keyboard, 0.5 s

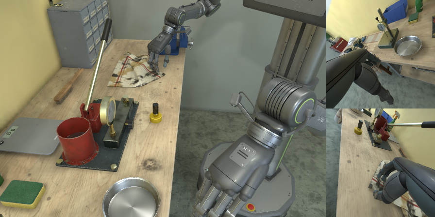R -11 571 1079, -1 100 0, -72 -1 -70, 43, tips 18 25 147, 29 86 150, 7 86 150, -12 48 78, -26 47 70. L 127 479 302, 0 100 0, 78 0 62, 114, tips 18 13 147, 25 -124 148, 5 -124 149, -15 -125 145, -33 -123 122. Camera 619, 0 61 79, 100 0 0

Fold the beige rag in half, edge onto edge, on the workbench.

R> d2 f7 x2 thumb 0 1 1 middle 0 -1 0
